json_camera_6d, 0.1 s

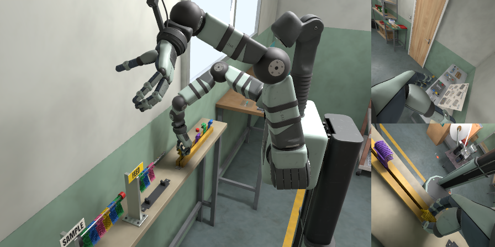R -24 133 1535, -39 71 59, 81 57 -14, 18, tips 13 25 104, 20 55 105, 6 56 105, -8 34 51. L -109 -77 612, -86 51 -5, -45 -71 54, 81, tips 13 10 103, 18 -89 104, 3 -89 105, -11 -90 102. Base. Camera 1774, 1 -88 -48
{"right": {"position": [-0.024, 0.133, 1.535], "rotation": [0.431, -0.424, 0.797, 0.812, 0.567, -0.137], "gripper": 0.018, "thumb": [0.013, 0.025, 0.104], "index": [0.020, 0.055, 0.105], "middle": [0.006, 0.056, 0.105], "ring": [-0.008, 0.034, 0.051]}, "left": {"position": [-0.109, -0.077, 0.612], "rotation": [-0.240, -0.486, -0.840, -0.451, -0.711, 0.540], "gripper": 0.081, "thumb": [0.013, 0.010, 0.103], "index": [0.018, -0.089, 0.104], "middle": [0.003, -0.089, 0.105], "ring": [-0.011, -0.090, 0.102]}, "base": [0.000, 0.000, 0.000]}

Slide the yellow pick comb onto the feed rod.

{"right": {"position": [-0.025, 0.127, 1.532], "rotation": [0.430, -0.424, 0.797, 0.811, 0.570, -0.135], "gripper": 0.003, "thumb": [0.014, 0.034, 0.102], "index": [0.019, 0.049, 0.103], "middle": [0.005, 0.050, 0.103], "ring": [-0.008, 0.034, 0.050]}, "left": {"position": [-0.109, -0.077, 0.612], "rotation": [-0.240, -0.487, -0.840, -0.451, -0.711, 0.541], "gripper": 0.081, "thumb": [0.013, 0.010, 0.103], "index": [0.018, -0.089, 0.104], "middle": [0.003, -0.089, 0.105], "ring": [-0.011, -0.090, 0.102]}, "base": [0.000, 0.000, 0.000]}
